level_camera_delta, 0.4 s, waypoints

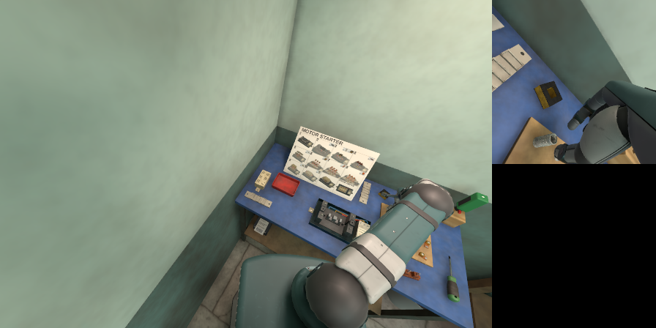R 781 873 441, 18 98 -13, 63 -1 77, 14, tips 15 26 125, 15 67 125, 6 44 74. Base. Camera 956, 0 78 63, 100 0 0

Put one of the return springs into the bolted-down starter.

R500531502501500499499t500500500i500500500m500500500
